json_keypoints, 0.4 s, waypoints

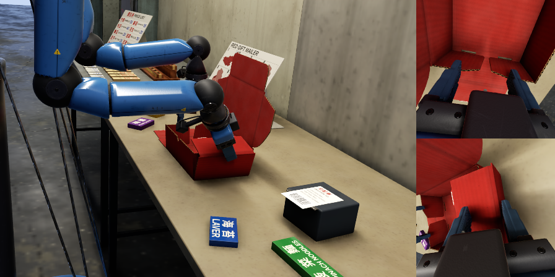R 472 -158 93, 50 44 -75, -1 -86 -51, 52. L 468 92 90, 2 0 -100, -100 0 -2, 77. Base. Camera -30 -1183 503, 38 87 -32, 93 -37 8
{"right": {"points": [411.9, -211.3, 182.7, 471.9, -127.3, 111.7, 471.2, -189.1, 74.6]}, "left": {"points": [466.2, 91.4, 210.0, 419.7, 91.6, 89.1, 516.7, 91.8, 90.8]}, "base": [0.0, 0.0, 0.000]}

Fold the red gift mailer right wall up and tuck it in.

{"right": {"points": [414.7, -155.5, 179.9, 474.4, -105.7, 82.8, 474.4, -170.8, 71.8]}, "left": {"points": [466.7, 94.4, 192.7, 422.1, 94.6, 72.8, 511.1, 94.8, 72.7]}}
